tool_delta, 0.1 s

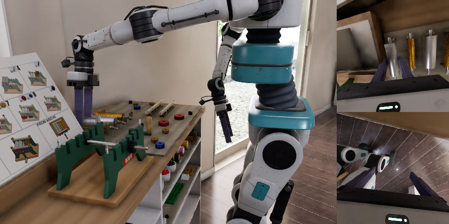R 281 560 1380, 25 94 -23, 25 16 95, 128. L -305 345 1035, -6 98 -18, 31 19 93, 39. Base. Camera 1175, -1 30 95, 100 2 0

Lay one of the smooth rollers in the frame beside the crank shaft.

R500500500500500500500 L477488449491497502490 B500500500
